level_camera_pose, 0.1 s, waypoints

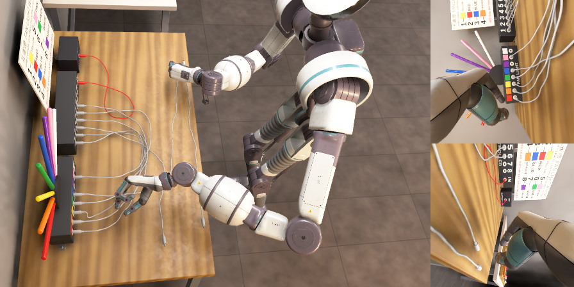R 63 1522 1318, -6 53 84, -99 -11 0, 9, tips 21 37 154, 24 79 155, 9 54 93. L -107 1481 614, -50 50 -71, 85 13 -51, 6, tips 21 -39 153, 24 -77 155, 9 -54 93. Base. Camera 1608, 13 85 52, 99 -15 0
R516880579494553584401489500009t500500500i500500500m500500500 L473870403450550429585513449006t500500500i500500500m500500500 B500500500

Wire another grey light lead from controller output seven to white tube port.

R516880579494551585401488500009 L487872398470550419595512472007t500501500
